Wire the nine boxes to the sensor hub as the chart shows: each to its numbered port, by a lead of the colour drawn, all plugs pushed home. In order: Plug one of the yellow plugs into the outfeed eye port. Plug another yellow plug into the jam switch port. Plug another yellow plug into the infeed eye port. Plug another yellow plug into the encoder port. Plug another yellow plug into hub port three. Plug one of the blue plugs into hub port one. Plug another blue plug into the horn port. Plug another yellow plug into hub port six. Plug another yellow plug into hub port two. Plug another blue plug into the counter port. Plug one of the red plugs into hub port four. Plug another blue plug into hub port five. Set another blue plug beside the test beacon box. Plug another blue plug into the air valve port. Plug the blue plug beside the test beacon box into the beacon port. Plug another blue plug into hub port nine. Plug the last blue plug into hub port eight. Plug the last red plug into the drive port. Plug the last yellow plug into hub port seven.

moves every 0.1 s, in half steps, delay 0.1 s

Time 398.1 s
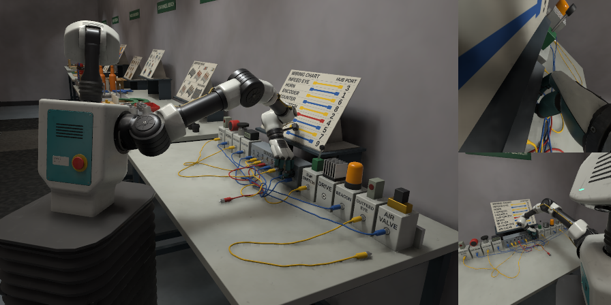C517 R558620564495600498539500408008t513533625i524556625m506557625r490543556l478542551e515534528

R497496500504500492500
R493496497504500492500
R492496496504500492500
R492496496
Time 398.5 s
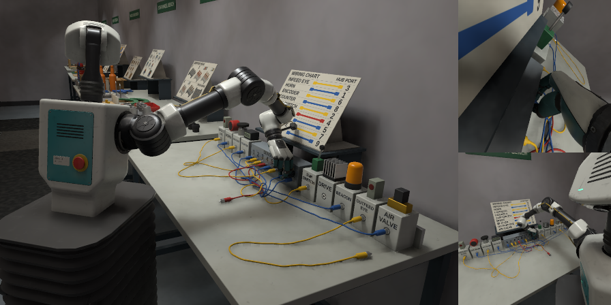C517 R557620564499600500539500408008t514533625i524556625m506557625r490543556l478542551e515532527

hold
hold
Rt505522492i497489496m499490495
R496496498t502508498i499496499m500497499
R494496499t500499500i500501500m500501500
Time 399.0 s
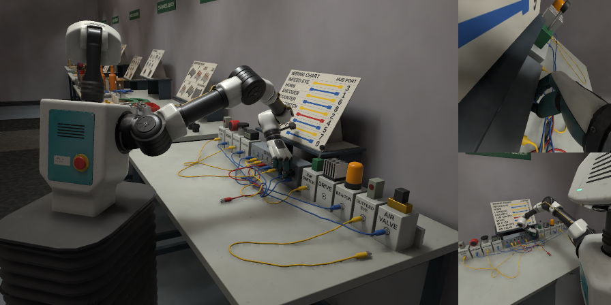C517 R557620564502600501539500408009t515532625i524556625m506557625r490543556l478542551e515531525

Rt500497500i501503500m500503500
Rt500496500i500505500m500505500
Rt500496499i500507499m500507500r500498503l501498503
Rt500499499i500505500m500507500r500497504l500499503
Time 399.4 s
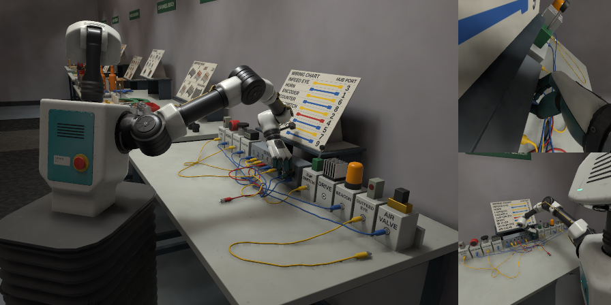C517 R556620564501600501539500408015t515529625i524559626m506560625r490543556l478542551e515531526

Rt500501499m500506500r500498506l500499504
Rt500502500m500505501l500499502
Rm500505502l500500502
R499494498r500500502l500500502
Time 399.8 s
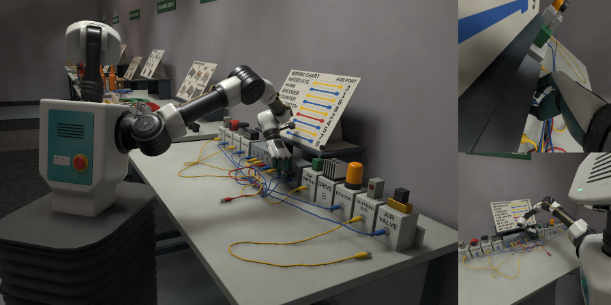C517 R556620564501600501539500408021t515528624i524564625m506564624r490540561l478541555e515531526

R499480498r500500502
R492464499r500500502l500500502
R459454487500512500500m500498500r500500502
R427456480500528500500m500496500
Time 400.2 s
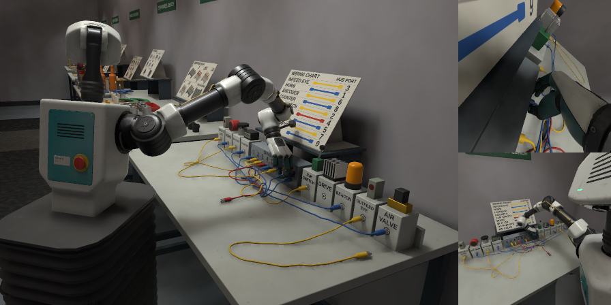C517 R556617564501600501539500408022t515529624i524564626m506568626r490540564l478540557e515529525

R423472491500554500500r500500501l501499501
R435488509498576501500l501499501
R446498521498590501500m500499499
R447500522500594500500
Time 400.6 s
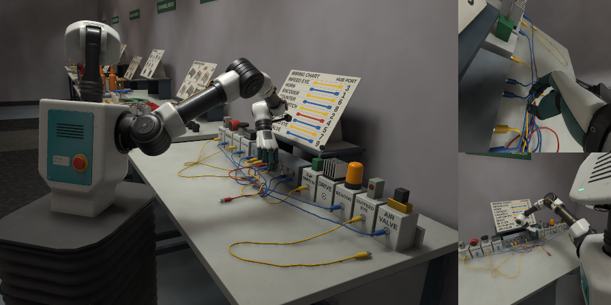C517 R544611562502600501513501401020t515529624i524564626m506564626r490540566l478540559e513526524

R448498520501594502500
R445498519501594502500
R446498521501594502500
R446498521501594502500
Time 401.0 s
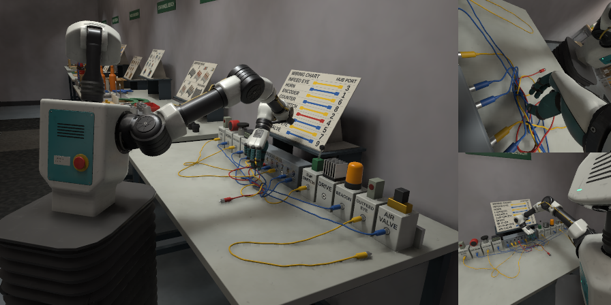C517 R533612567502600499445500417020t515529625i524564626m506564625r490540566l479539559e515531526

R448498520501594502500
R446498521503596500500
R446498521503594500500
R446496521501596502500
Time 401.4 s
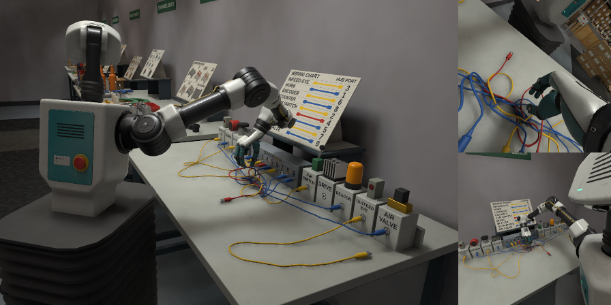C517 R522612571501600499406500467020t515529625i524564626m506564625r490540566l479539559e519532517

R446498521501594502500
R449498521502592499500
R449498521502588499500
R452498519503582500500
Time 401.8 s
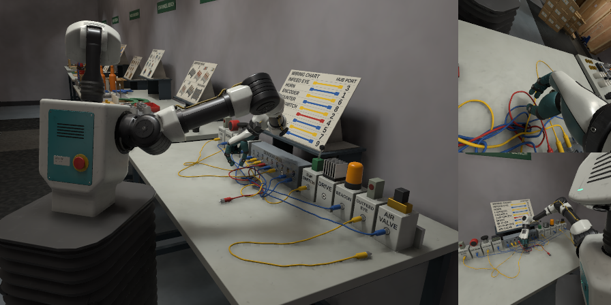C517 R512612575501600498405501531020t515529625i524564626m506564625r490540566l479539559e524536500

R454498518503576500500
R460496516503570500500
R461496515501566502500
R468496513501554502500
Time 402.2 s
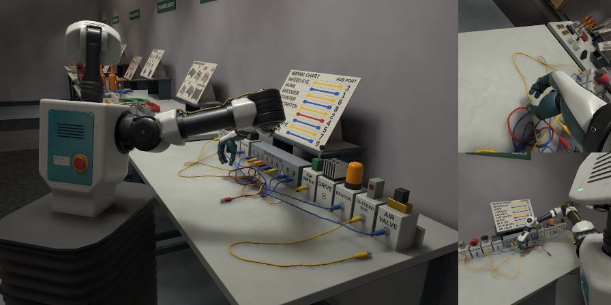C517 R503612579500600499435501576020t515529625i524564626m506564625r490540566l479539559e527544488

R475496510501540502500
R485496506500524500500
R491496501500512500500
hold
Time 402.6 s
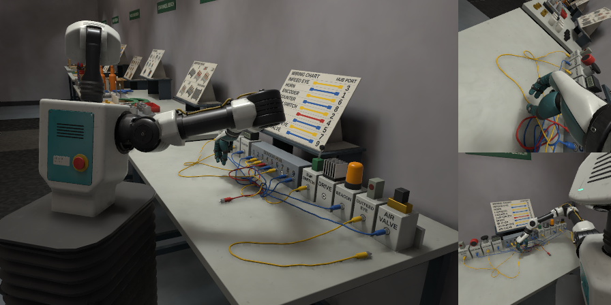C517 R498612581499600500460500592020t515529625i524564626m506564625r490540566l479539559e527543487

hold
hold
B497498500
B490495500
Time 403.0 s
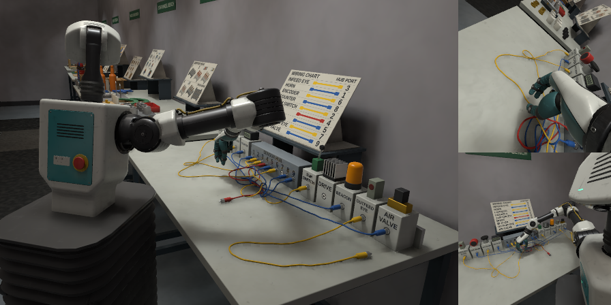C517 R498612581499600500462500592020t515529625i524564626m506564625r490540566l479539559e527542487

B482490500
B473486500
B466482500
B461478499
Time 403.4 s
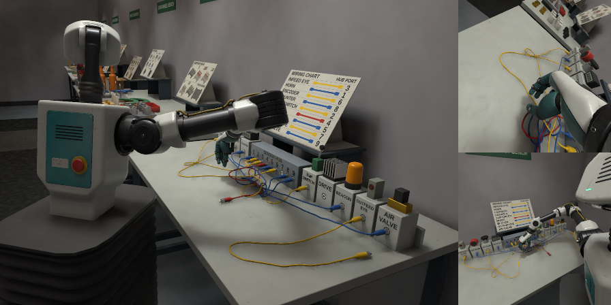C517 R500612574499600500462500592020t515529625i524564626m506564625r490540566l479539559e529543478

B456476499
B455476500
B454475500
B456476499
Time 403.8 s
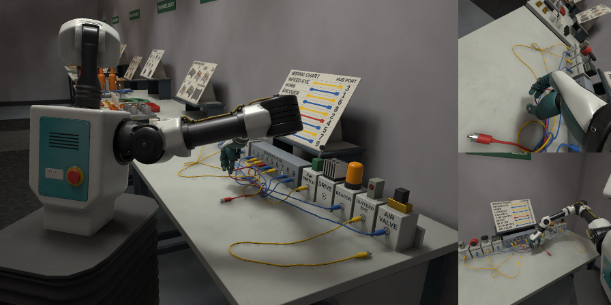C517 R505612553499600500462500592020t515529625i524564626m506564625r490540566l479539559e534543458

B460478499
B465481500
B471484500
B479489500
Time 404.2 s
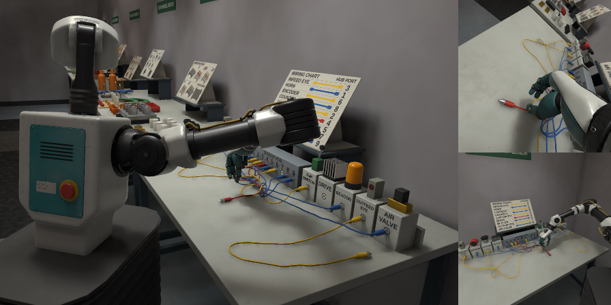C517 R511612533499600500462500592020t515529625i524564626m506564625r490540566l479539559e539542439

B487493500
hold
hold
hold
